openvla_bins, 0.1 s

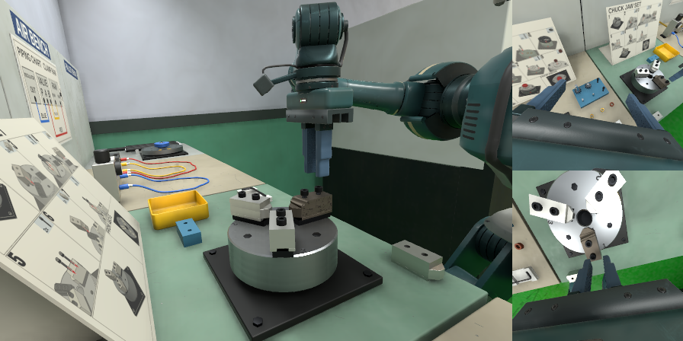R 99 -6 437, 5 97 23, -40 -19 90, 21. L 216 -84 55, -76 61 24, 21 -11 97, 110. Base. Camera 263, -6 -97 -24

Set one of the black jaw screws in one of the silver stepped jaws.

129 134 128 128 125 127 50 128 128 128 128 128 128 255 128 128 128
